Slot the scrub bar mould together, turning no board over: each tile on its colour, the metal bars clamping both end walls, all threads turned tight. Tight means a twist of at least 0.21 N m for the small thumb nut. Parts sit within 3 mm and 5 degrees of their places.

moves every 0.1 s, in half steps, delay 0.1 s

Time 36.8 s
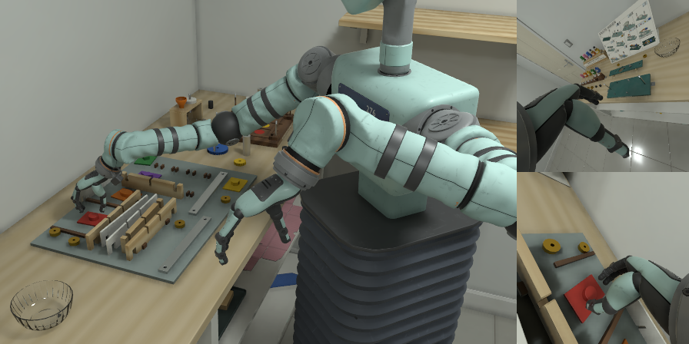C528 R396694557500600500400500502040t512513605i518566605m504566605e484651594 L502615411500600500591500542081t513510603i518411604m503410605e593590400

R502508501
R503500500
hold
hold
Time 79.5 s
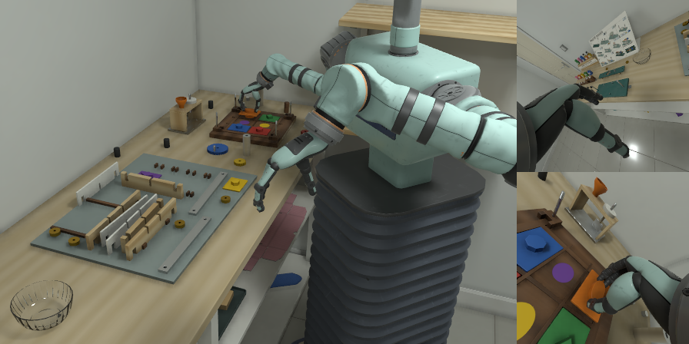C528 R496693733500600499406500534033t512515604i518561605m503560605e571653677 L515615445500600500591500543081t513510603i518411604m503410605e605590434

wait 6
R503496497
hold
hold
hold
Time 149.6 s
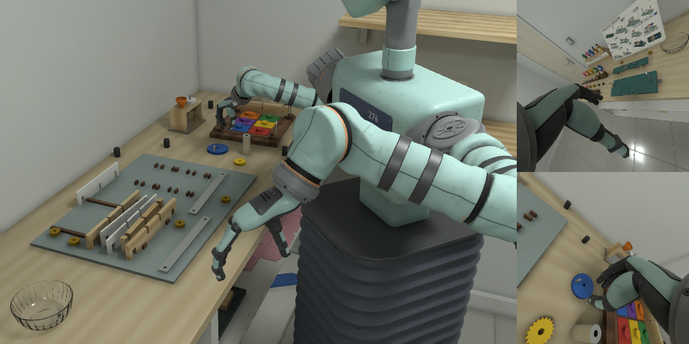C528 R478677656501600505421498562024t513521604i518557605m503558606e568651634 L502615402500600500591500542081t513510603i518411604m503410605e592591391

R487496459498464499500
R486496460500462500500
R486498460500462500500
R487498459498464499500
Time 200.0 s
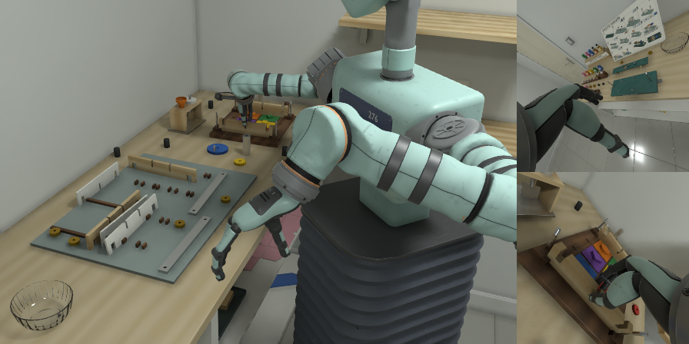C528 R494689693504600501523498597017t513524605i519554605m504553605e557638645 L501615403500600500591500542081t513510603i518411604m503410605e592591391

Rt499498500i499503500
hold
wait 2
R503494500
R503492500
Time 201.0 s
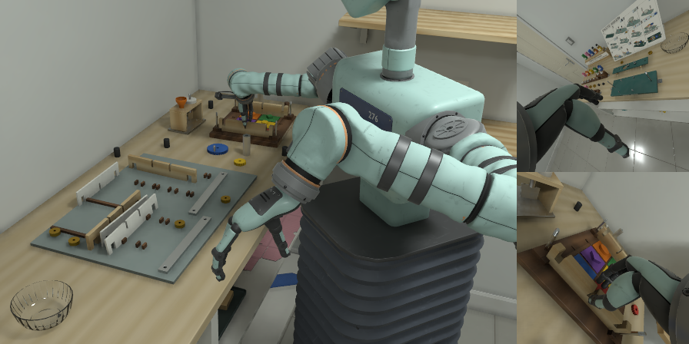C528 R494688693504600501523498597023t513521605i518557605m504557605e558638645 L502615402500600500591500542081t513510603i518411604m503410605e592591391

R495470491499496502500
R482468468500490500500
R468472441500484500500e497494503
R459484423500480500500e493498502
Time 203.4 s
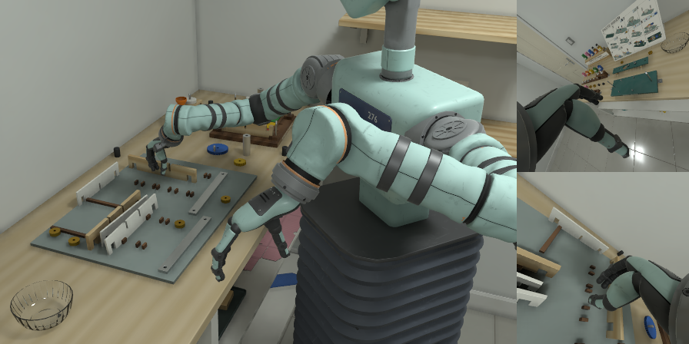C528 R432682585501600501424500565023t513521605i518557605m504557605e502650621 L501615402500600500591500542081t513510603i518411604m503410605e592590391

R450498410497472500500
R450496410497472500500
R450496410499474502500
R453498412499474502500
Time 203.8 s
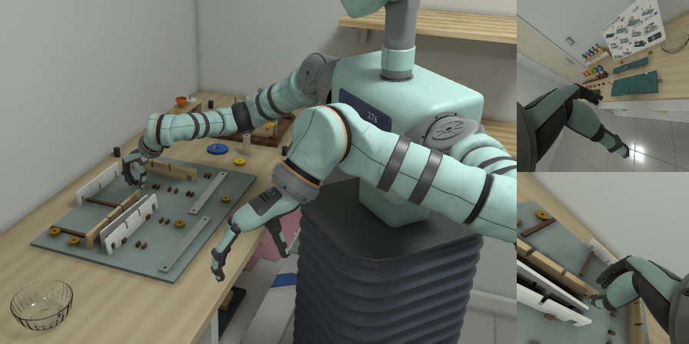C528 R422681568501600501414500551023t513521605i518557605m504557605e494650611 L501615402500600500591500542081t513510603i518411604m503410605e592590391

R456498421496476502500
R467500439496482502500
R479502460499488502500
R490500481499492502500
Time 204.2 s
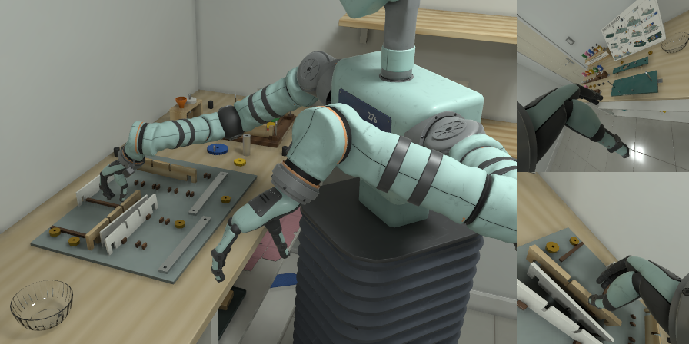C528 R412682551500600501407500536023t513521605i518557605m504557605e485648598 L501615402500600500591500542081t513510603i518411604m503410605e592590391

hold
R502498501
Re497494500
hold
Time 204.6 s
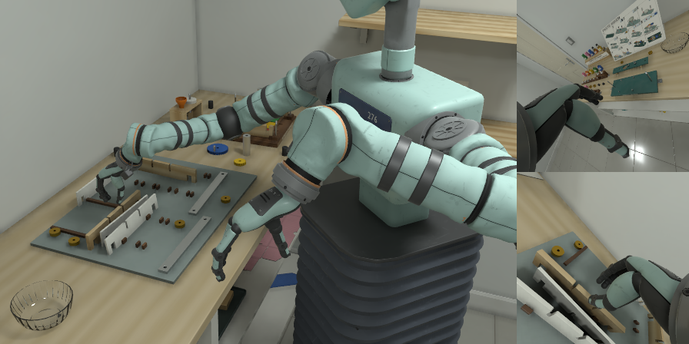C528 R412682550500600500406500535023t513521605i518557605m504557605e484648598 L502615402500600500591500542081t513510603i518411604m503410605e592590391

hold
hold
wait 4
R502496504
hold
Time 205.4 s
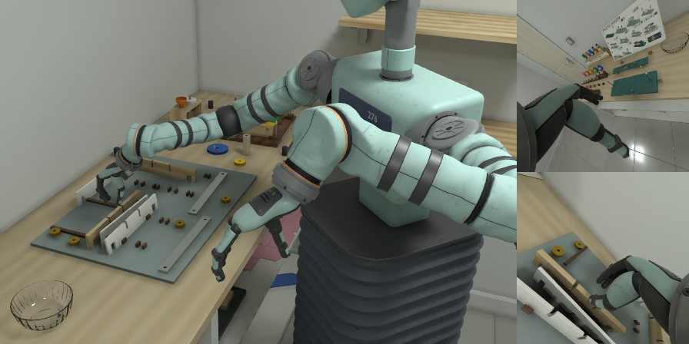C528 R412682550500600500406500535023t513521605i518557605m504557605e484648598 L502615402500600500591500542081t513510603i518411604m503410605e592590391

hold
hold
R499512502t500502500i500499500m500499500
R497524503
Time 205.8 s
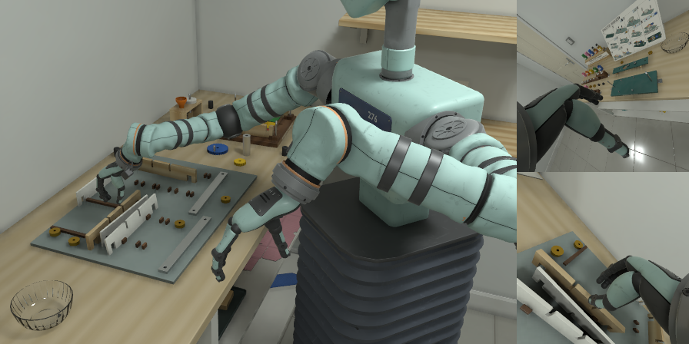C528 R412682551500600500406500535023t513521605i518557605m504557605e484648598 L502615402500600500591500542081t513510603i518411604m503410605e592590391

R497524503
R500520503
R502514501
R502510501
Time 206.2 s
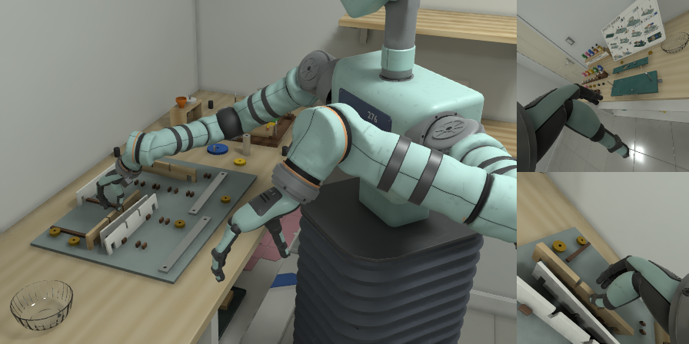C528 R411688551500600500406500535020t513523605i518556605m504556605e485649598 L501615402500600500591500542081t513510603i518411604m503410605e592590391

R502510501
R502510501
R502508501
R503508503
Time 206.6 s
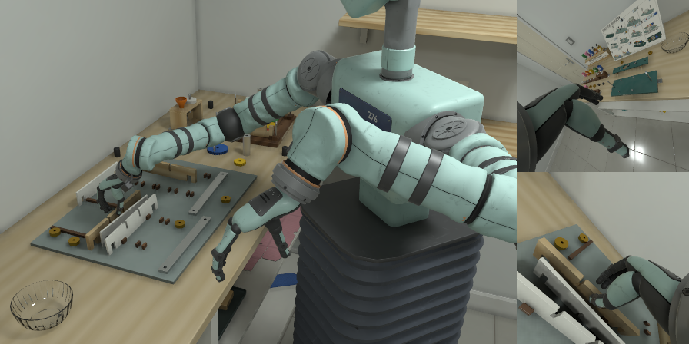C528 R411691551500600500406500535020t513523605i518556605m504556605e486650597 L502615402500600500591500542081t513510603i518411604m503410605e592590391

hold
R502500501
hold
hold
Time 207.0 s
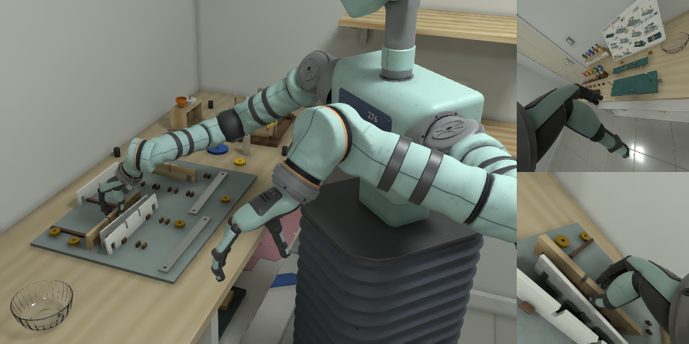C528 R411692551500600500406500535020t513523605i518556605m504556605e486650597 L502615402500600500591500542081t513510603i518411604m503410605e592590391

R504496498t500504500i500498500m500498500
R507496498t500506500i500496500m500496500
Ri500495500m500496500
Rt500506500i500495500m500495500
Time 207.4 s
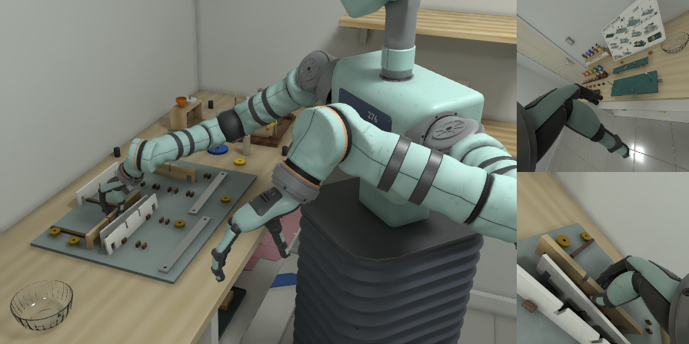C528 R412692551500600500406500535012t513528605i518553605m504553605e486650597 L502615402500600500591500542081t513510603i518411604m503410605e592590391

Rt500506500i500495500m500495500
Rt500506500i500495500m500495500
Rt500503499i500499500m499500500
Rt500508497i500497498m500499499
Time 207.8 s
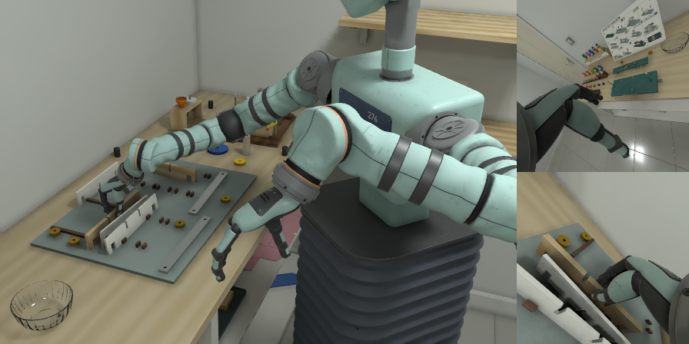C528 R412692551500600500406500535007t513530606i518549606m504549606e486650597 L502615402500600500591500542081t513510603i518411604m503410605e592590391

Rt501512495i500494497m500498498
Rt501514495i500492497m500496498
hold
Ri499492497
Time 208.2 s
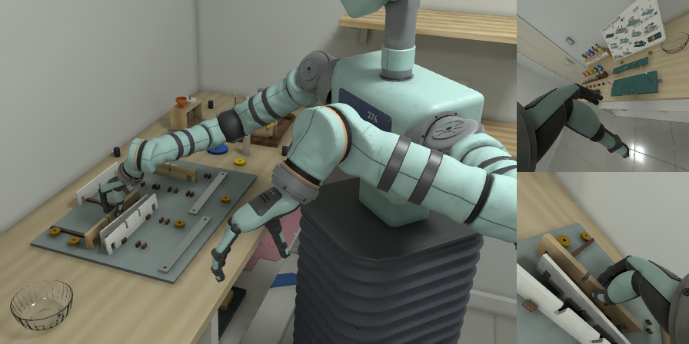C528 R412692551500600500406500535005t513532605i518550605m503550605e486650597 L501615402500600500591500542081t513510603i518411604m503410605e592590391

hold
hold
R502480501
R503460503
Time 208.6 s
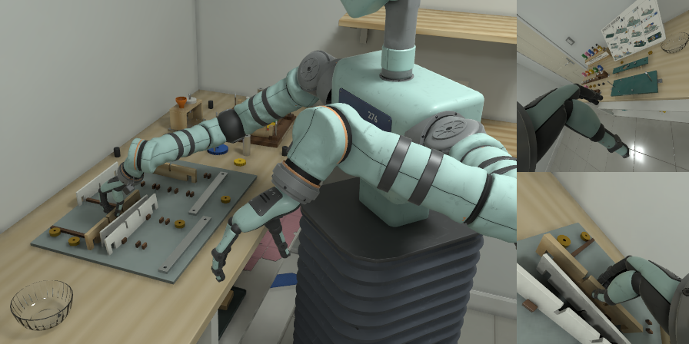C528 R412691551500600500406500535005t513532605i518550605m503550605e486650597 L501615402500600500591500542081t513510603i518411604m503410605e592590391

R506438508
R513424519e492478519
R528426538e503478541
R542436560
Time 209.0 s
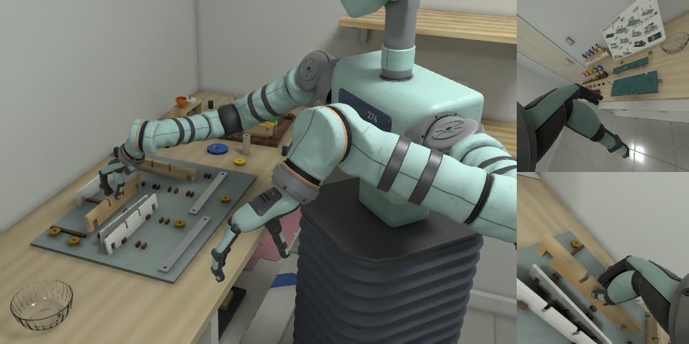C528 R414678554500600500406500535005t513532605i518549605m503550605e485647600 L501615402500600500591500542081t513510603i518411604m503410605e592590391

R552460576
R557482585
R560494588
R560498588
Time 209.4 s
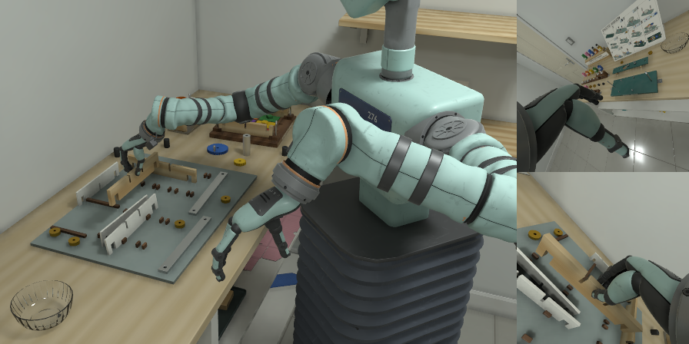C528 R425671570499600500406499534005t513532605i518549605m503550605e493644616 L502615402500600500591500542081t513510603i518411604m503410605e592590391

R561498586
R561498586501498498500
R560500588
R560500588
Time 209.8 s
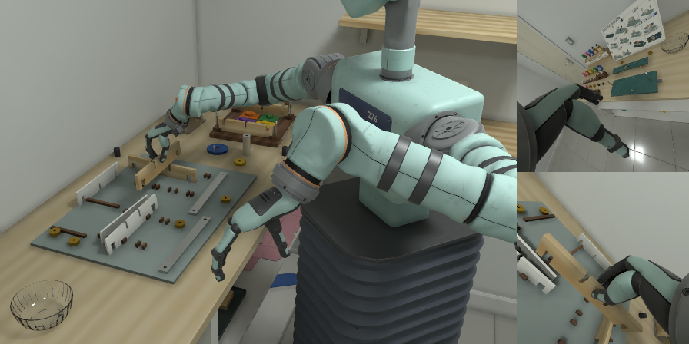C528 R438671589499600500406499533005t513532605i518549605m503550605e509638634 L501615402500600500591500542081t513510603i518411604m503410605e592590391

R560498585e593482545
R560498585e596490534
R561498586e601496525
R561498586501500498500
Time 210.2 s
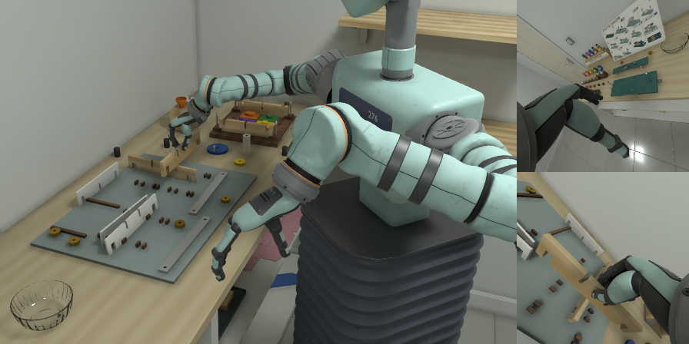C528 R453671610500600499406500533005t513532605i518549605m503550605e536634646 L502615402500600500591500542081t513510603i518411604m503410605e592591391

R559498586
R559498586
R561498586
R560498585
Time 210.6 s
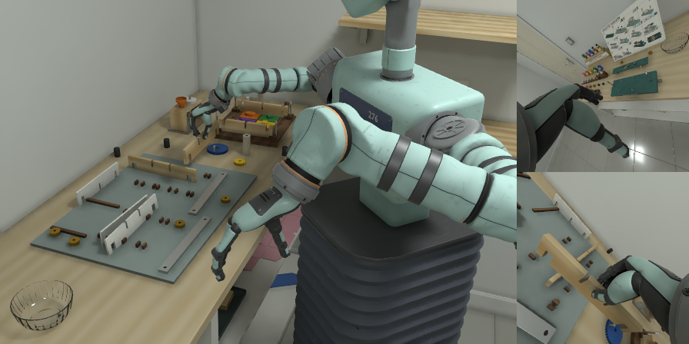C528 R464671627500600499406500533005t513532605i518549605m503550605e552633647 L501615402500600500591500542081t513510603i518411604m503410605e592591391

R560498585
R560498585502498501500e573508477
R560498585e562520471
R560498585e551524469
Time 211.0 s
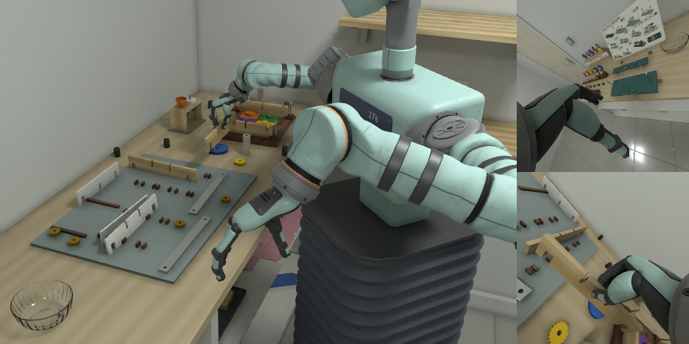C528 R478671649499600500405499532005t513532605i518549605m503550605e574633642 L502615402500600500591500542081t513510603i518411604m503410605e592591391

R558498584501500498500e538524472
R558498584e532516477
R558498584e523520478
R558498584t502512496m501495498e513514484
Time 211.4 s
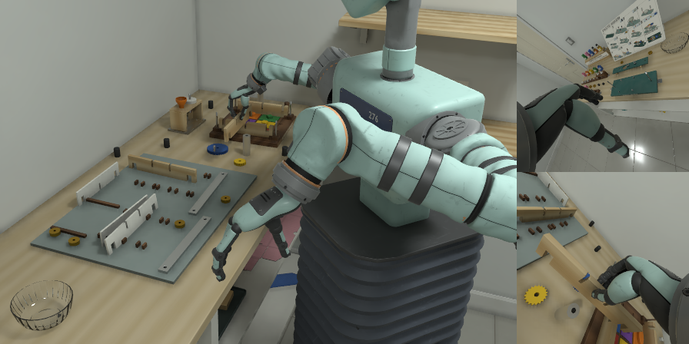C528 R491671668500600500405500532005t512532605i518549605m503550605e582638637 L502615402500600500591500542081t513510603i518411604m503410605e592591391

R558498584501498498500e509500495
R558498584e507492501
R558498584
R558496584
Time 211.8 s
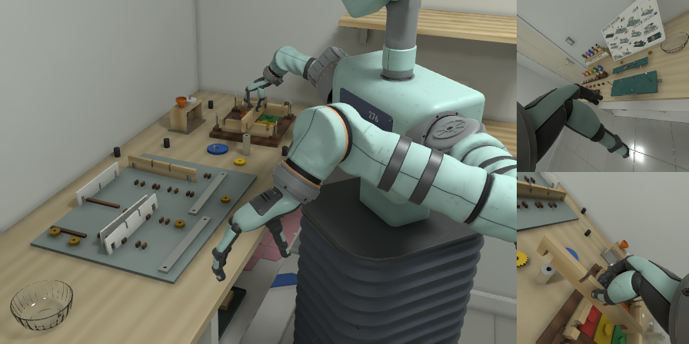C528 R504671687500600500405500531005t513532605i518549605m504550605e583637636 L502615402500600500591500542081t513510603i518411604m503410605e592591391

R558496584
R557498582
R548504570
R537512556
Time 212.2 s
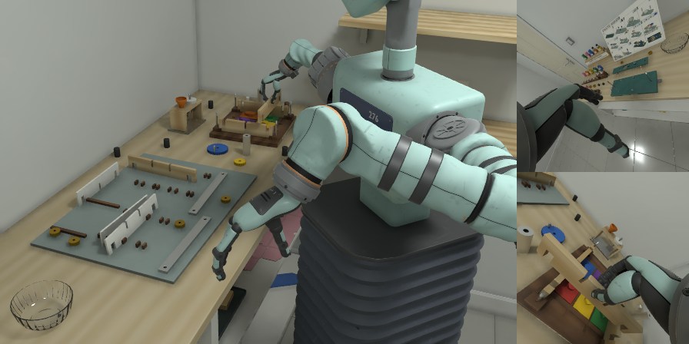C528 R517672704500600500405500531005t513532605i518549605m504550605e580634640 L502615403500600500591500542081t513510603i518411604m503410605e592591391

R522516533
R510518513501500498500
hold
R498500499
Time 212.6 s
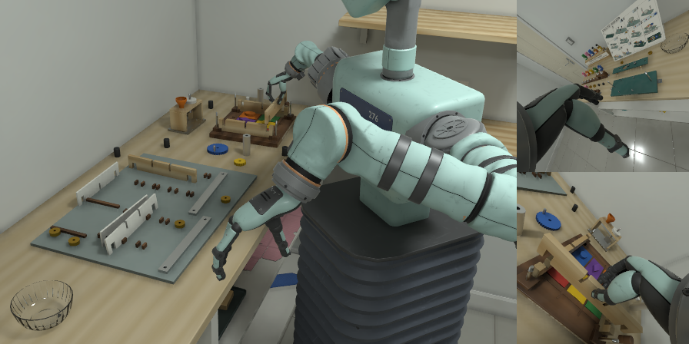C528 R520676709500600500405500531005t513532605i518549605m504550605e577635641 L502615403500600500591500542081t513510603i518411604m503410605e592591391

hold
hold
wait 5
R500496497
hold
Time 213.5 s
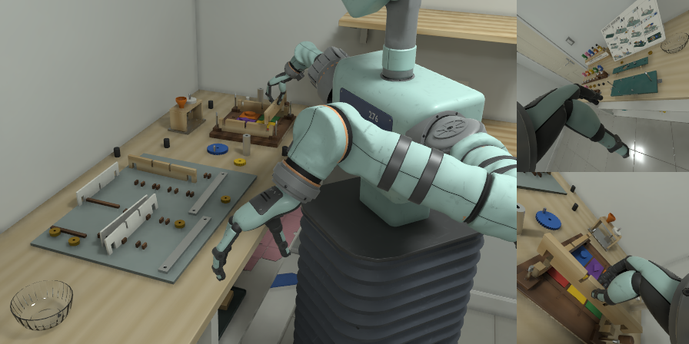C528 R520676709500600500405500531005t513532605i518549605m504550605e577635641 L502615403500600500591500542081t513510603i518411604m503410605e592591391

hold
hold
R501496498500498503500
R504498498502498507500
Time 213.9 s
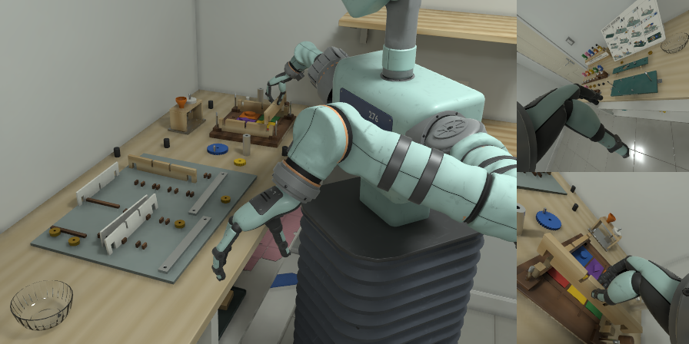C528 R520676709500600500405499530005t513532605i518549605m504550605e577635640 L502615403500600500591500542081t513510603i518411604m503410605e592591391

R504500498504498508500
R504502498502498507500
R504506498
R501508498
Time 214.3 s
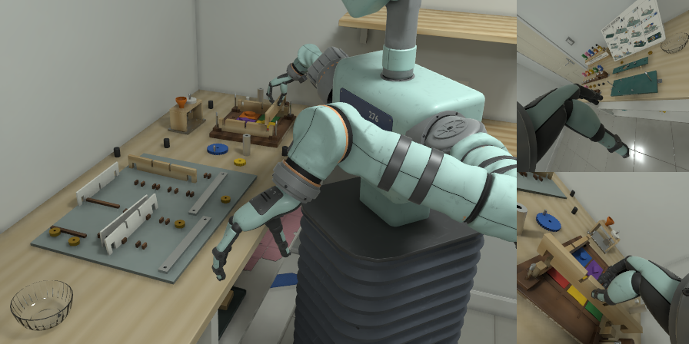C528 R520677709495600502405495529005t513532605i518549605m504550605e578637639 L502615403500600500591500542081t513510603i518411604m503410605e592591391

R498508499
R500508500
R501506498
R501502498
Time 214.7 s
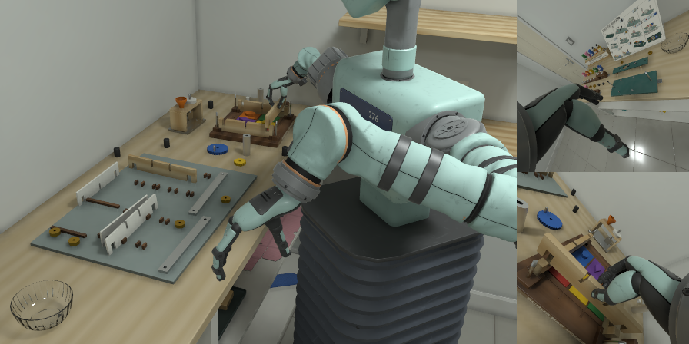C528 R520679709495600502404495529005t513532605i518549605m504550605e577638639 L502615403500600500591500542081t513510603i518411604m503410605e592591391

hold
hold
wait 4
R500500500502500501500
R500504500
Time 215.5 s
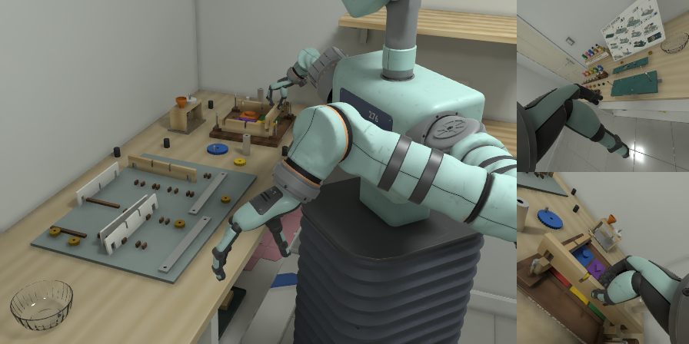C528 R520680709495600502404494529005t513532605i518549605m504550605e577639639 L502615403500600500591500542081t513510603i518411604m503410605e592591391

R503506500
R503508500
R500508500
R498508499
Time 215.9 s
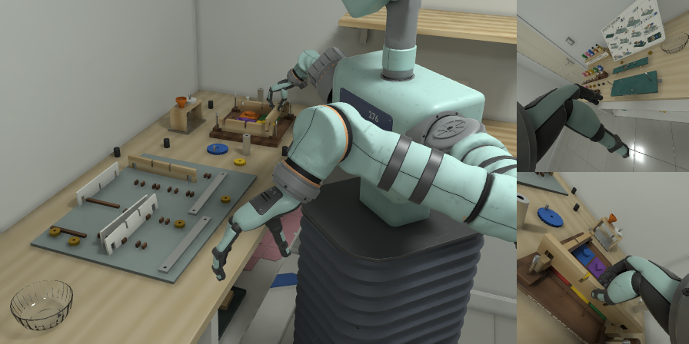C528 R520682709494600502405494529005t513532605i518549605m504550605e576640638 L502615403500600500591500542081t513510603i518411604m503410605e592591391

R500508497
R501508498
R500506500
R500504500
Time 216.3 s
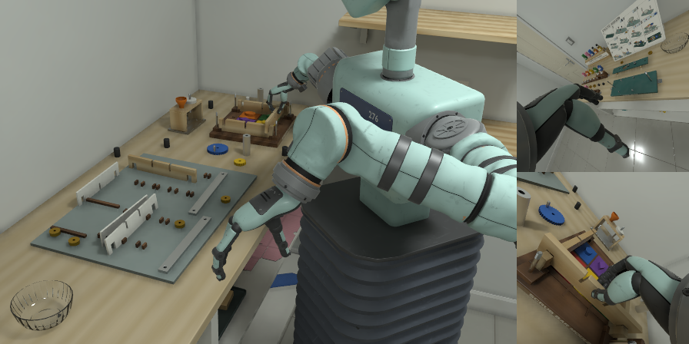C528 R520685709494600502405494529005t513532605i518549605m504550605e575641638 L502615403500600500591500542081t513510603i518411604m503410605e592591391

hold
R501498498
hold
hold
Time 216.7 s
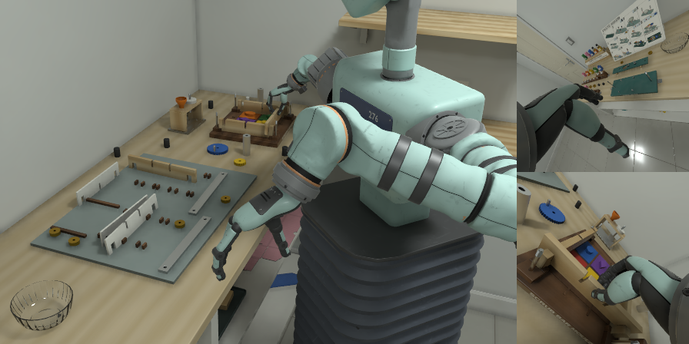C528 R520686709494600502405494529005t513532605i518549605m504550605e575641638 L502615403500600500591500542081t513510603i518411604m503410605e592591391

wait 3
R501498498
R501502498500498500500
R501506498
R501506498
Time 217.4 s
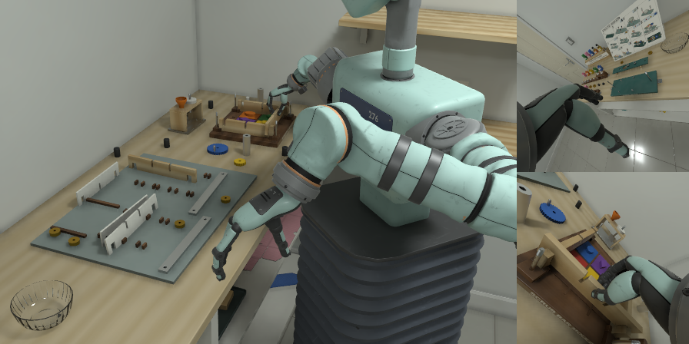C528 R520686709494600502404494528005t513532605i518549605m504550605e575642638 L502615403500600500591500542081t513510603i518411604m503410605e592591391

R501504498
R500504500
R500506500
R501504498
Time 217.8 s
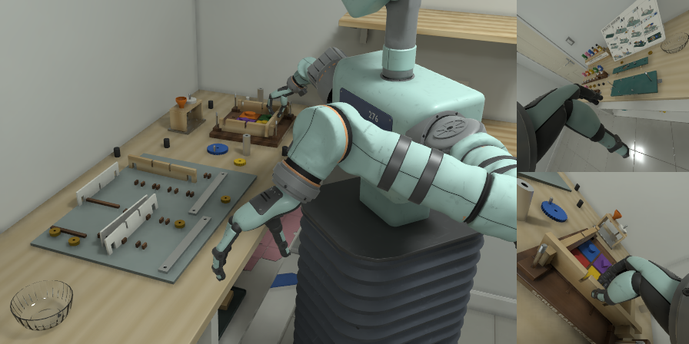C528 R520688709494600502404494528005t513532605i518549605m504550605e574642638 L502615403500600500591500542081t513510603i518411604m503410605e592591391

R501500498t500512496
R501500498
hold
R500498500
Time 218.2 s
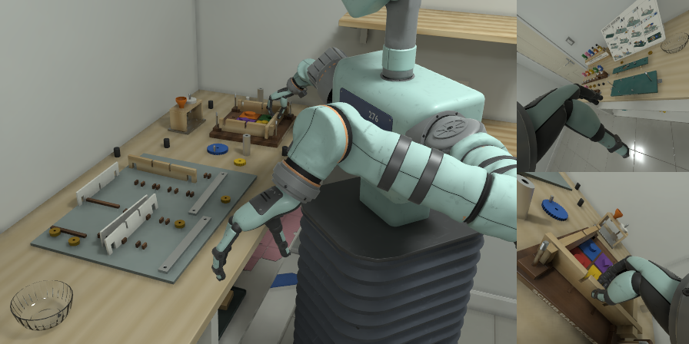C528 R520689709494600502404494528005t513532605i518549605m504550605e574643637 L502615403500600500591500542081t513510603i518411604m503410605e592591391

hold
hold
R500498500
hold
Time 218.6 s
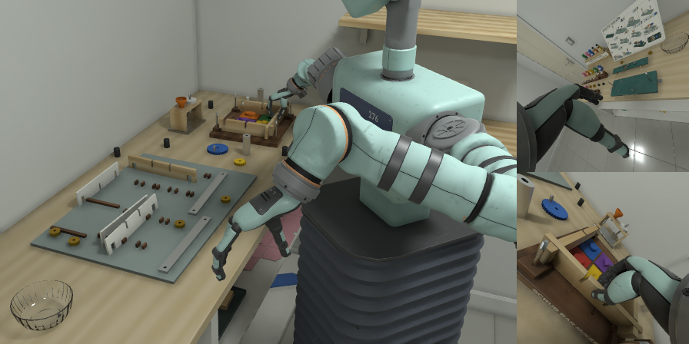C528 R520690709494600502404494528005t513531605i518549605m504550605e574643638 L502615403500600500591500542081t513510603i518411604m503410605e592591391

hold
R501498498
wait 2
Rt501510497i500494498
Rt500504499i500498499m500498499
Rt500499500i500501500m500501500
Rt500499500i500501500
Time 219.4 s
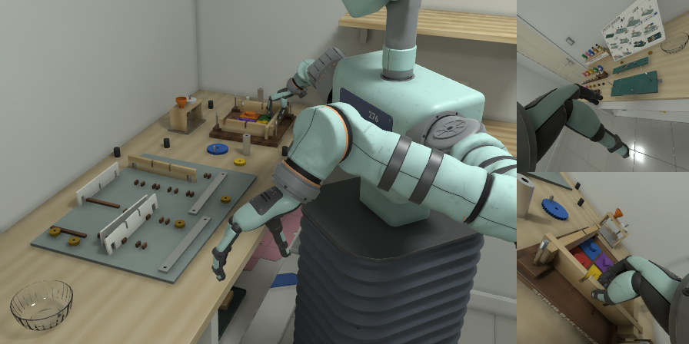C528 R520690709494600502404494528008t513530605i518551605m504551605e574643637 L502615402500600500591500542081t513510603i518411604m503410605e592591391

Rt500498500i500502500m500502500
Rt500498500i500502500m500503500
Rt500494500i500505500m500505500
Ri500504500
Ri500502500m499501500
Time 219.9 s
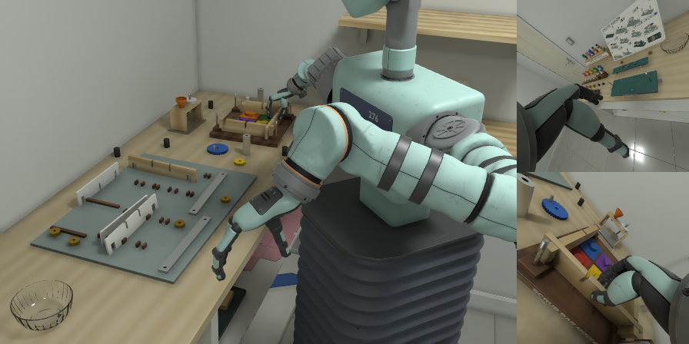C528 R520690709494600502404494528015t513526605i518554605m504554605e574643637 L502615403500600500591500542081t513510603i518411604m503410605e592591391

Rm499500500
hold
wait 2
R500494500
hold
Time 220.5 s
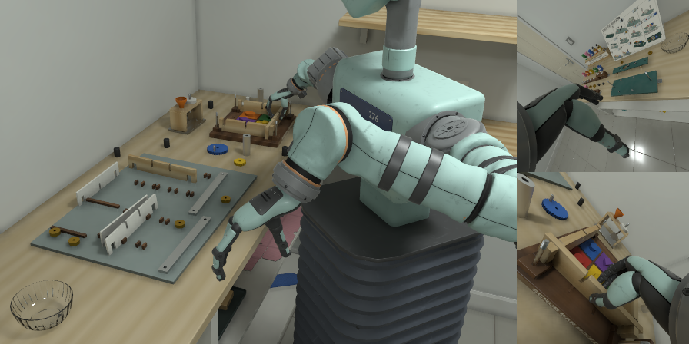C528 R520690709494600502404494528019t513524605i518555605m503555605e574643638 L502615403500600500591500542081t513510603i518411604m503410605e592591391

hold
R501496498
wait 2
R498482499
R498464499
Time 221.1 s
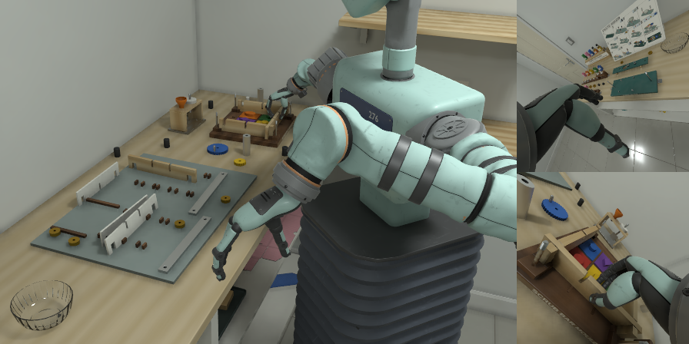C528 R520688709494600502404494528019t513524605i518555605m503555605e574642638 L502615403500600500591500542081t513510603i518411604m503410605e592591391

R501456498e509490502
R501460498e510488500
R501476498e506492502
R500488500
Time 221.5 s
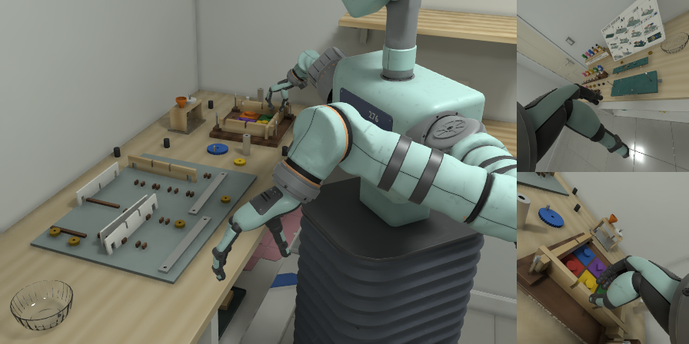C528 R520681709495600502404494528019t513524605i518555605m503555605e576640638 L502615402500600500591500542081t513510603i518411604m503410605e592591391

R500496500
hold
hold
hold
B503502500
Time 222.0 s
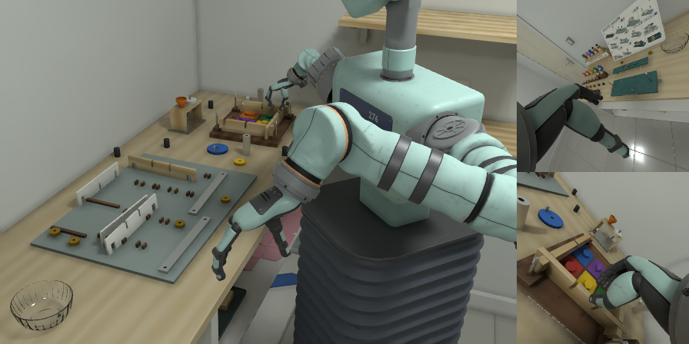C528 R520681709494600502404494528019t513524605i518555605m503555605e576640638 L502615403500600500591500542081t513510603i518411604m503410605e592591391

B511508501
B519512501
B519512501
hold
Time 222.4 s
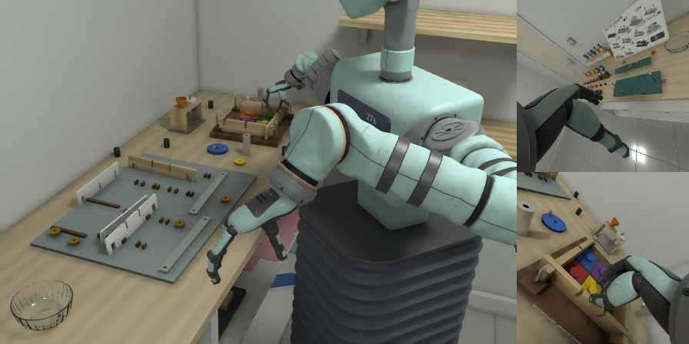C528 R516680702494600502404494528019t513524605i518555605m503555605e572640632 L498615396500600500591500542081t513510603i518411604m503410605e588591385

hold
hold
hold
hold
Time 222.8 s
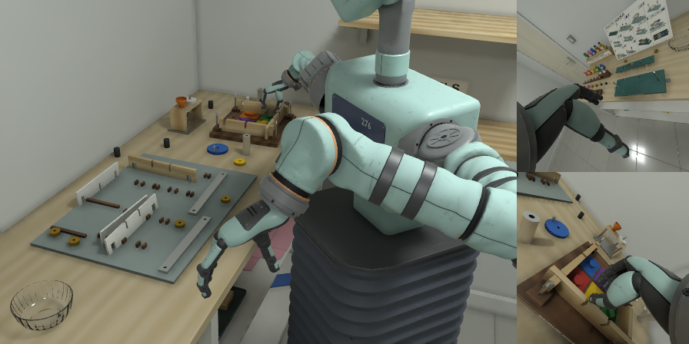C528 R516681702494600502404494528019t513524605i518555605m503555605e572640631 L499614396500600500591501542081t513510603i518411604m503410605e588590384

hold
hold
hold
hold
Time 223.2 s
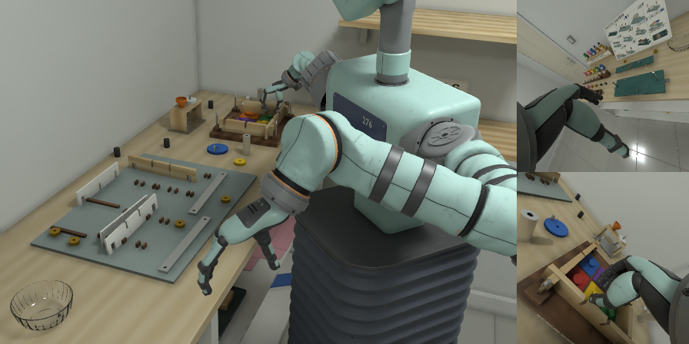C528 R515680701495600502404494528019t513524605i518555605m503555605e572640631 L497615395500600500591500542081t513510603i518411604m503410605e588591384

hold
R500490497500496500500
R493478486500492500500
R483478468500484500500
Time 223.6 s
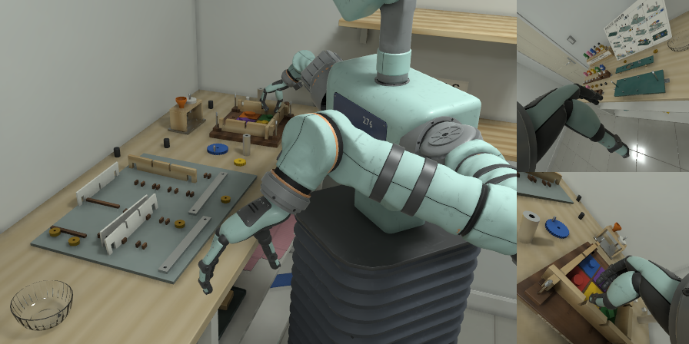C528 R515679701494600502403494525019t513524605i518555605m503555605e572639632 L498614396500600500591500542081t513510603i518411604m503410605e588591384

R474486453500476500500
R469492443500470500500
R465496438500464500500
R464496437500464500500
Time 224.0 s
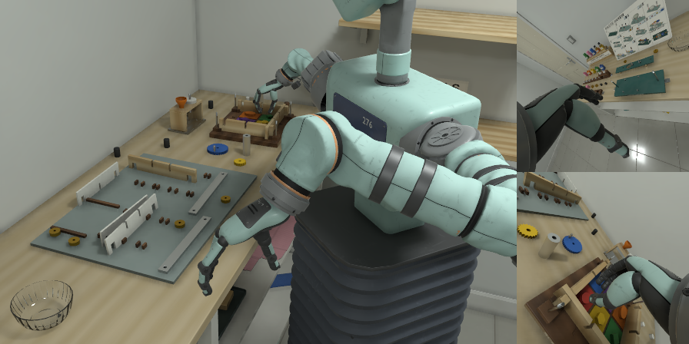C528 R508677689494600502400494503019t513524605i518555605m503555605e574640630 L498615395500600500591500542081t513510603i518411604m503410605e588591384

R462498436500464500500
R462498436500462500500
R462498433500462500500
R464496434500464500500
